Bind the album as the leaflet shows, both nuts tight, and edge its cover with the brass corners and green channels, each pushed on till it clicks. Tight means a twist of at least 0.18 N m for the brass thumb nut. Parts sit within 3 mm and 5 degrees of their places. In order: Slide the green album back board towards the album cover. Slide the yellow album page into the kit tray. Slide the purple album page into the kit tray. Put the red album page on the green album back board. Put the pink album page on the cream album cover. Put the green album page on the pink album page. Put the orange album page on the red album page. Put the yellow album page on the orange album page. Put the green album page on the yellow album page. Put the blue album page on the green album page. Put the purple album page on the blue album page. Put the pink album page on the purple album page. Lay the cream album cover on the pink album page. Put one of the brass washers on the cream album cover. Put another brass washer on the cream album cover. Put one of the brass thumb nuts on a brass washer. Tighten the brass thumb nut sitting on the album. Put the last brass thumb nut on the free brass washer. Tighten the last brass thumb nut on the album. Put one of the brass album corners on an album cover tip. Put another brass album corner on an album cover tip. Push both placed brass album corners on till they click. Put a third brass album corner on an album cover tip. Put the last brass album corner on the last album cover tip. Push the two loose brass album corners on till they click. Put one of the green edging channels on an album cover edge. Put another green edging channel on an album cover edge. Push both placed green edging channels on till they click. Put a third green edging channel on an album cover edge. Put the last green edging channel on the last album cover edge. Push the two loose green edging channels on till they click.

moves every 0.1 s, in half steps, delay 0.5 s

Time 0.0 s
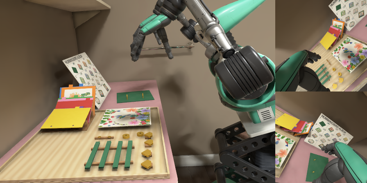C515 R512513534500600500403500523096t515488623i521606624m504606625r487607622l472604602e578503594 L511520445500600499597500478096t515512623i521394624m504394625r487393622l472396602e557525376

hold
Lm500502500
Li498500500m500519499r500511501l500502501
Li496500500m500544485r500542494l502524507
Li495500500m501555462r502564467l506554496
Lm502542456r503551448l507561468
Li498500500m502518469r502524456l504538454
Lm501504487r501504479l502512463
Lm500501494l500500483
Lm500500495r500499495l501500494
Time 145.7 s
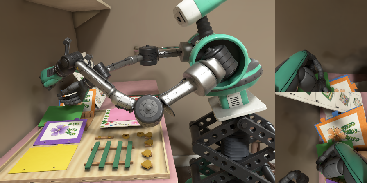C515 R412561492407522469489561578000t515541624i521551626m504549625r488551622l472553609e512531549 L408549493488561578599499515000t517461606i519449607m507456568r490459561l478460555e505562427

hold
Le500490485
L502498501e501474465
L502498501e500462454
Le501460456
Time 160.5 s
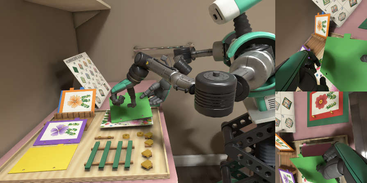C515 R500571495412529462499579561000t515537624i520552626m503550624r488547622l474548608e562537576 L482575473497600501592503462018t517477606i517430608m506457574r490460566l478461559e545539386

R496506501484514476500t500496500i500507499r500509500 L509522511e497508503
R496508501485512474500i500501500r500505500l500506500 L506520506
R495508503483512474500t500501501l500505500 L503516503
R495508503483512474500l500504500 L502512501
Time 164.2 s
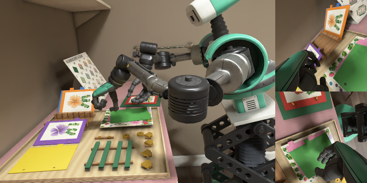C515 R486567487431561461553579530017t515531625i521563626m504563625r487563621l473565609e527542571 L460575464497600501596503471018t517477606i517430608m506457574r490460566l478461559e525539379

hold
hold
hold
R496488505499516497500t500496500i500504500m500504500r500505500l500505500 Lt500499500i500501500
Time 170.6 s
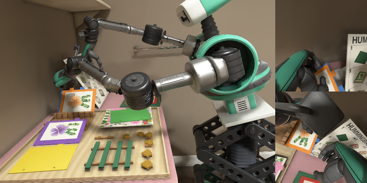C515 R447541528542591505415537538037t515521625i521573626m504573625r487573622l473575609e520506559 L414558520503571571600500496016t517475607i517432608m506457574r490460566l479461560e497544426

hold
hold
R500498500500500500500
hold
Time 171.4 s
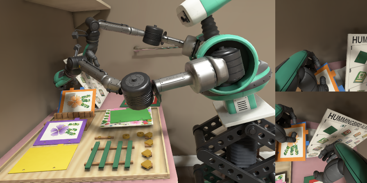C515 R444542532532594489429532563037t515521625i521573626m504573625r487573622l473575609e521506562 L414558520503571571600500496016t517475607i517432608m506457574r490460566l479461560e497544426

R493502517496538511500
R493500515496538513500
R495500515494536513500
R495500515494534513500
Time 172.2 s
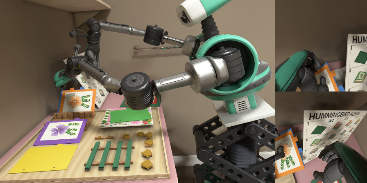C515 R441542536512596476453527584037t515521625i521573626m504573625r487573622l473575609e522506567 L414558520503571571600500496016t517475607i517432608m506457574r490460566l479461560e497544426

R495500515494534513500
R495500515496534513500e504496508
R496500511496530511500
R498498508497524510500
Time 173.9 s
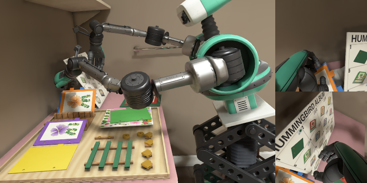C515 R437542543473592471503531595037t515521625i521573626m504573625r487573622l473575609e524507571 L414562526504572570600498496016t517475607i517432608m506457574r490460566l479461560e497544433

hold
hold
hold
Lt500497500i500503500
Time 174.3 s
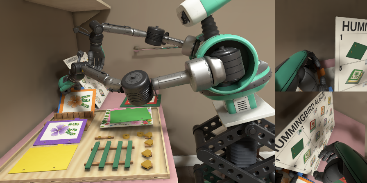C515 R437542544473592471503531595037t515521625i521573626m504573625r487573622l473575609e524507571 L414567533504572569600498496016t517475607i517432608m506457574r490460566l479461560e498545439

Lt500495500i500505500
Li500505500
Li500505500
Lt500498500i501505500
Li501505500
Lt500498500i500500499
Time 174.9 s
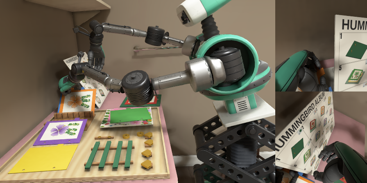C515 R437542544473592471503531595037t515521625i521573626m504573625r487573622l473575609e524507571 L414568533504572569600498496015t517475607i517432608m506457574r490460566l479461560e498545439

Lt500497498i500504497
Lt501488494i502513493m500500497r500500498l500500498
Lt502481489i504520488r500500497
Lt503478487i505522486m500500497l501500497
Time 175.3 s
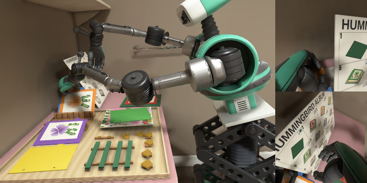C515 R437543544473592471503531595037t515521625i521573626m504573625r487573622l473575609e524507571 L414568533504572569600498496007t518470607i518439609m506457574r490460566l479461560e498545439

Lt503476486i505523485m500500497r500500497
Lt503476485i505523484m500500497r500500497l501499497
Lm500500497r500500497
Lm500500497r500500497l500500498
R499500496 L500498500m500500497r500500497l500500498
R496504474 L501490490510500501500
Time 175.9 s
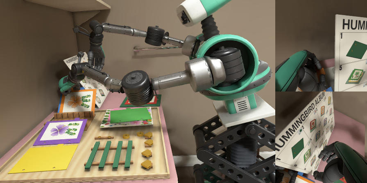C515 R437542544473592471503531595037t515521625i521573626m504573625r487573622l473575609e524507571 L414568533504572569600498496006t518469607i518439608m507457571r490460563l479461557e498545439

R493510450 L501480477523500501500m500500497r500499498l500499498
R491512436 L498476466532500499500
R491512434500502500500 L499472462534500498500e508528448
R491510436 L502474461536500499500m500499499r499499499l500499499e512528449
R490510438 L502478461535500501500e514534454
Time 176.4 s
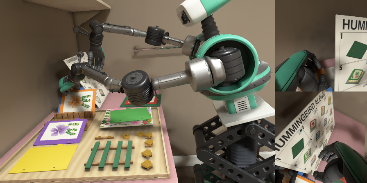C515 R436543543473592471504531595037t515521625i521573626m504573625r487573622l473575609e523508569 L414567533504572570600498496006t518469608i518439609m507457566r491460559l479460553e498546438

R491510436 L501480458535500501500
R493514441 L500484460534500500500m500499499r500498499
R495506463500500500500 L500488475521500498500
L500496492
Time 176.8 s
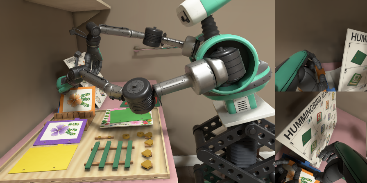C515 R435545531473592471504531595037t515521625i521573626m504573625r487573622l473575609e520509562 L414562528504557582600499496006t518469608i518439609m507457564r491459557l479459552e499551430

hold
hold
R498518499497494503500t500504500i500497500m500497500r500497500l500497500
R495538496494488505500t500507500i500494500m500495500r500495500l500495500e501508530
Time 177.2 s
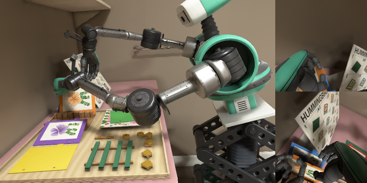C515 R432548517473592471504531595037t515521625i521573626m504573625r487573622l473575609e517511549 L413557519504532595600499496007t518469608i518439609m507455563r490458556l478458551e503559421

R492546493495490503500m500495500r500495500e499514516
R490540491t500506500i500494500m500495500r500495500l500495500
R495526490t500505500i500494500m500495500r500495500l500495500
Rt500505500i500494500m500495500r500495500l500495500
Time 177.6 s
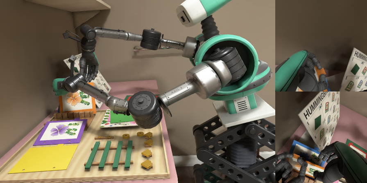C515 R432548517473592471504531595037t515521625i521573626m504573625r487573622l473575609e517511549 L414557519505531595600499496007t519469608i518439609m507455562r490457556l478458551e503559421

Rt500505500i500494500m500494500r500495500l500495500
Rt500505500i500494500m500494500r500495500l500495500
Rt500505500i500494500m500494500r500495500l500495500
Rt500505500i500494500m500494500r500495500l500495500
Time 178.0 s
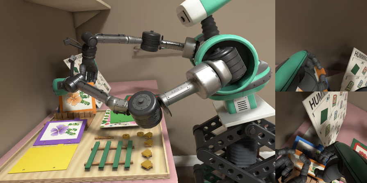C515 R430557515474591467498534594022t515528625i521566626m504567625r487567622l473569609e516514551 L414557519505531595600499496007t519469608i518439609m507455562r490457556l478458551e503559421

Rt500506500i500494500m500494500r500495500l500495500
Rt500506500i500495500m500494500r500495500l500495500
Rt500505498i500497498m501499499r500493500l500493500
Rt502519491i499489495m501496497r500493500l500493500 Lt501476483i505523484
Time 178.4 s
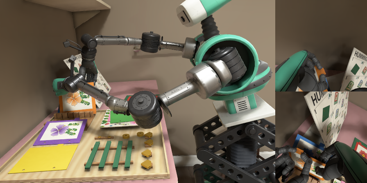C515 R430558515473591467498534594009t515534625i521558626m504560626r487560622l473562609e516514551 L414557519505531595600499496007t519469608i518439609m507455562r490457556l478458551e503559421

Rt504534482i499482491m501492495
Rt506540475i498478488m501490494r501493497
Rt506539477r502491496l501497499
Ri499478489
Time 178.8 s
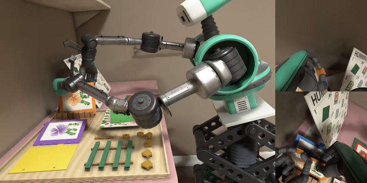C515 R430558515473591467498534594000t515539626i521553626m503553626r487554622l473556609e516514551 L414557519505531595600499496007t519469608i518439609m507455562r490457556l478458551e503559421

Rm499491496
Rt505539476m499492496
Lt500481488i503519488
Lt500493497i501507497
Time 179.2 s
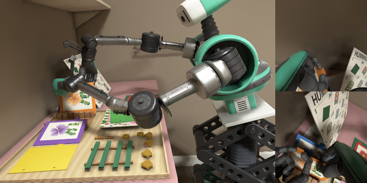C515 R430558514474591467498534594000t516541624i520551625m505552624r487551623l472551610e516514551 L414557519505531595600499496007t519469608i518439609m507455562r490457556l478458551e503559421

Lt500501500i499500500
Li499498500
Lt500503500i500497500
Lt499506500i499493499m500501504r500501504l500501501
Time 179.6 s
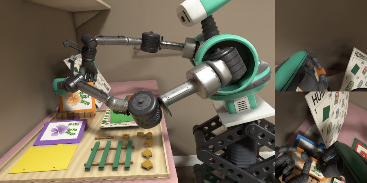C515 R430558514474591467498534594000t516540624i522551625m504551624r487550622l473550609e516514551 L414557519505531595600499496007t519469608i518439609m507455562r490457556l478458551e503559421

Lt499508500i499491499m500502507l500502505
Lt498505499i499494499m500501508r500502507l500501504
Lm500501507l500501503
Rt504538478i497477488m500493497r502493496 Lt499500499m500500505r500499503l500500502
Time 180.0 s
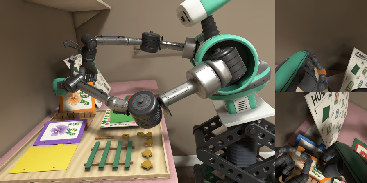C515 R430558515473591467498533594000t516541624i522552626m504551624r487549622l473549609e516514551 L413557519504531595600499496007t519469608i518439609m507455562r490457556l478458551e503559421

Lr500500502
Lr500500502l501500502
Lr500501502
Lm500500501l500500502
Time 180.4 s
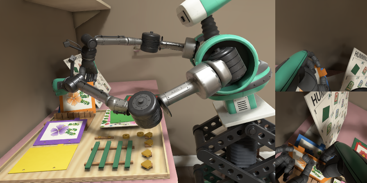C515 R430558515473591467498534594000t516541624i522552626m504551624r487549622l473549609e516514551 L414557519504531595600499496018t517477607i517430608m507457570r490459562l478460555e503559421

L501498498
R500494500r500494496l501499499 L501490484l500500501
R499486502 L500482466
R501466504 L502464446499502502500
R506448508498500499500m501494497l499501500 L509452438497504503500l501501501
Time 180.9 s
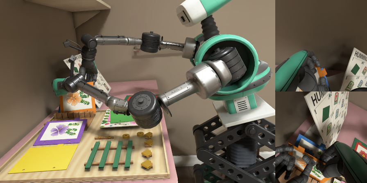C515 R430558515473591467498534594000t516541624i521552626m503551625r489549622l473549609e516514551 L414557519505531595600499496018t517476607i517430608m507457574r490459565l479460558e503559421

R528444525491500501500 L532460460487510507500
R551456545484500503500 L556478495476518511500
R572474565478502504500e544492633 L569488522471522514500
R587488571474502504500 L570488530471522514500
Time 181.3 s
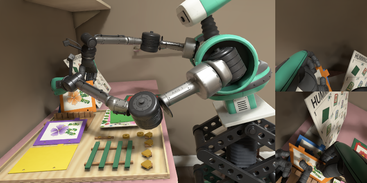C515 R430554515473591467498534594000t516541624i521552626m504551624r487548621l474548608e516513551 L413553512505531595600499495018t517476607i517430608m507457574r490459566l478460559e503558417

R593494571472502504500t503537478i498476487 L572488531471522512500e495472490
R593490571470500503500 L573486529471522514500e492468493
R591488571470500503500 L573484529471524514500
R593490571470500503500 L570488530471524514500
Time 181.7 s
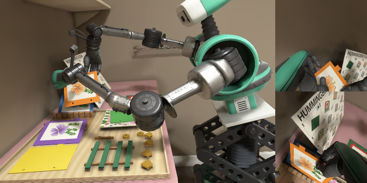C515 R439545523471586458498543590000t517541624i521553626m504551624r487548621l473549608e522510569 L423548508512545589599505484018t517476607i517430608m507457574r490459566l479461560e504555409

R593496571470500503500 L569492532471522514500
R591504571472500504500 L572498531471522512500
R592514569472500504500 L572506531471522512500
R590526568472500504500 L570516530471522514500
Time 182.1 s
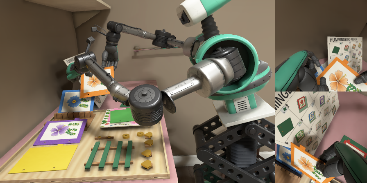C515 R456543536468576444496559581000t516542624i520553626m504551624r488548620l473549608e535513590 L437546513518562576595510470018t517476607i517430608m507457574r490459566l479461560e503550408

R586540565472500504500 L572530531471522514500
R583550562474502504500t502536479i498475487r501496498 L572542531471522514500e491486520
R578562558474502502500 L572556531471522512500e493490523
R573570554476500503500e622516484 L570568530471522512500e494498527
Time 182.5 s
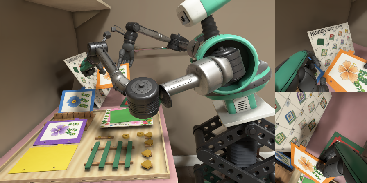C515 R477543552464559428494576565000t516542624i520553626m504551624r488548620l473549608e566523611 L454546520523580556586510450018t517476607i517430608m507457574r490459566l479461560e501544411

R568576551478500504500 L568578530473522512500e494506532
R563578547480500502500 L562578528476520511500e494510532
R556576543483500501500 L540552519483512507500
R546566535485500502500 L517522507
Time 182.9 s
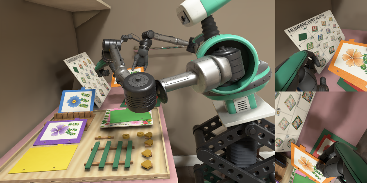C515 R495552565461542418492587549000t516542624i521553626m504551624r488548620l473549608e597528614 L470555526521592533576506435018t517476607i517430608m507457574r490459566l479461560e499542415

R528538519491500501500
R510512507
hold
hold
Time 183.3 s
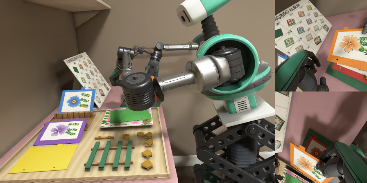C515 R508569575460529413490593535000t516542624i521553626m504551624r488548621l473549608e616531609 L482570530516598514566500425018t517476607i517430608m507457574r490459566l479461560e498543421

R495506484504504501500
R491512468507508504500
R489514461509510505500
R490512465509510505500t501536479i497474486
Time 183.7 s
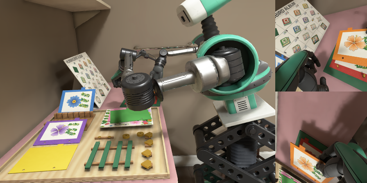C515 R512574578460525412489594532000t516542624i521553626m504551624r488548621l473549608e620531607 L482570530516598514566500425018t517476607i517430608m507457574r490459566l479461560e498543421

R495508477
hold
R500500500500502500500
hold
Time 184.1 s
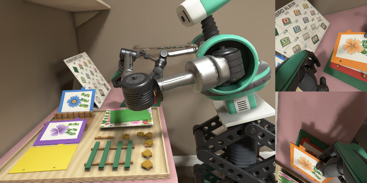C515 R510576574456527414489593535000t516542624i521553626m504551624r488548621l473549608e620530607 L482571530516598514566500425018t517476607i517430608m507457574r490459566l479461560e498543421

hold
R500502500
R502508501499498502500
R502510501
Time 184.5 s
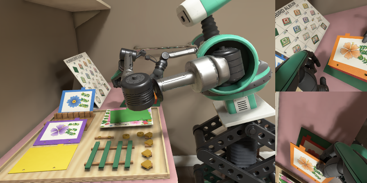C515 R509577570453529417488592538000t516541624i521553626m504551624r488548621l473549608e620529607 L482571530516598514566500425018t517476607i517430608m507457574r490459566l479461560e498543421

R502510501
R500506500
hold
hold
Rt500528486i498480490m500496498r501497498
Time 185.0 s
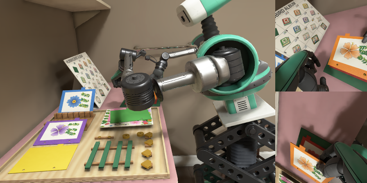C515 R509578570453529417488592538000t516541624i521553626m504551624r488548621l473549608e620529607 L482571530516598514566500425018t517476607i517430608m507457574r490459566l479461560e498543421

Rt500510496i499493497m500499499r500499499
Rt500499500i500501500m500501500r500501500
Rt500499500i500501500m500501500r500501500l500502500
Rt500499500i500502500m500502500r500502500l500503500
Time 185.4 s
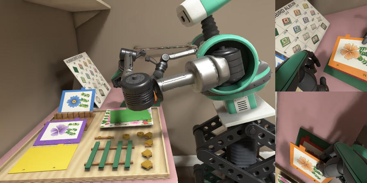C515 R509579570453529416488592538000t516541624i521553626m504551624r488548621l473549608e620529607 L482570530516598514566500425018t517476607i517430608m507457574r490459566l479461560e498543421

Rt500499500i500502500m500502500r500503500l500503500
Rt500495500i500506499m500507500r500508500l500506500
Rt499492500i500509499m500509500r500509500l499511501
Rt499494500i500506499r500510501
Rt499496500i500503500m500504501l500508501
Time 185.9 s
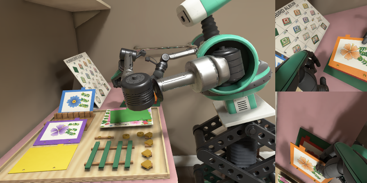C515 R509579570453529416488592538000t517539624i521555626m504553625r488550621l473551608e620529607 L482570530516598514566500425018t517476607i517430608m507457574r490459566l479461560e498543421

Rl500504500
Ri500499500
R502500501i500499500
R506500506
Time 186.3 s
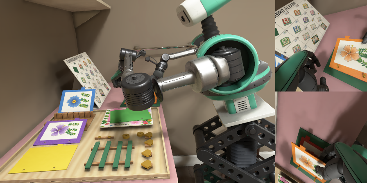C515 R509579570453528416488592538014t516532624i521563625m504561624r488559621l472561609e620529607 L482570530516598514566500425018t517476607i517430608m507457574r490459566l479461560e498543421

R511500512
R521500526
R534498540
R540494546
R540484540e539506475
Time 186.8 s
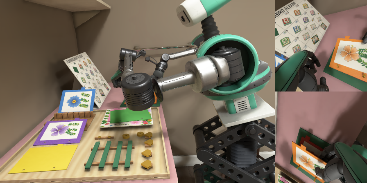C515 R509579570453528416488592538016t515531624i521563625m504563625r488563621l472565609e621529607 L482571530516598514566500425018t517476607i517430608m507457574r490459566l479461560e498543421

R535458523e535508475
R530440505e535504475
R518454497
hold
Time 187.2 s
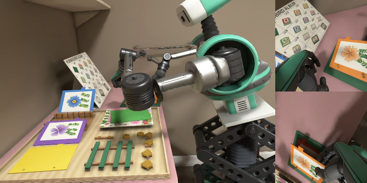C515 R515579577453529417488592538016t515531624i521563625m504563625r488563621l472565609e627529603 L482571530516598514566500425018t517476607i517430608m507457574r490459566l479461560e498543421

hold
hold
hold
B500505501
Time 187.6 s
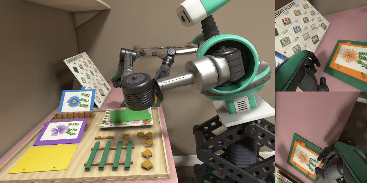C515 R522570581452529417488591539016t515531624i521563625m504563625r488563621l472565609e634530598 L482570530516598514566500425018t517476607i517430608m507457574r490459566l479461560e498544421

B500514503
B500524505
B500533506
R500496494 B500542508
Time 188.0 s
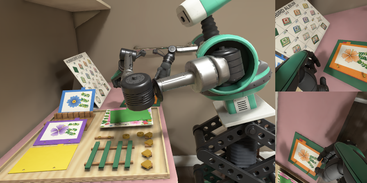C515 R522570581453529417488592538016t515531624i521563625m504563625r488563621l472565609e633530599 L482571530516598514566500425018t517476607i517430608m507457574r490459566l479461560e498544421

B500550510
B500556511
B500562512
B500566513
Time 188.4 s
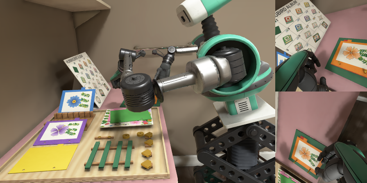C515 R520570576454528416487592538016t515531624i521563625m504563625r488563621l472565609e632530593 L481571525516598514567500426018t517476607i517430608m507457574r490459566l479461560e498544415

B500568513
B500569513
B500568513
B499566513
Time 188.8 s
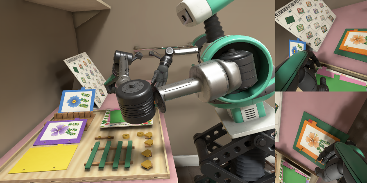C515 R514570549456528415486592538016t515531624i521563625m504563625r488563621l472565609e623530567 L476571497515598514569500428018t517476607i517430608m507457574r490459566l479461560e496544384

B499562512
B500557511
B500551510
B500543508
